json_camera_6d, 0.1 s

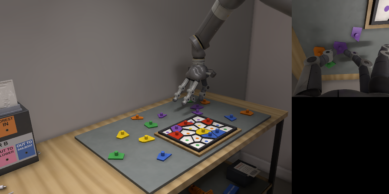R 262 5 1256, 4 95 32, -82 21 -52, 21, tips 0 -23 176, 30 122 160, 0 21 178, -30 124 157. Base. Camera 487, -4 -95 -32
{"arm": {"position": [0.262, 0.005, 1.256], "rotation": [0.564, 0.244, -0.789, -0.825, 0.214, -0.524], "gripper": 0.021, "thumb": [0.000, -0.023, 0.176], "index": [0.030, 0.122, 0.160], "middle": [0.000, 0.021, 0.178], "ring": [-0.030, 0.124, 0.157]}, "base": [0.000, 0.000, 0.000]}

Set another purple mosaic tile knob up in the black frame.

{"arm": {"position": [0.262, 0.008, 1.257], "rotation": [0.568, 0.245, -0.786, -0.822, 0.215, -0.527], "gripper": 0.021, "thumb": [0.000, -0.023, 0.176], "index": [0.030, 0.125, 0.156], "middle": [0.000, 0.020, 0.178], "ring": [-0.030, 0.124, 0.157]}, "base": [0.000, 0.000, 0.000]}
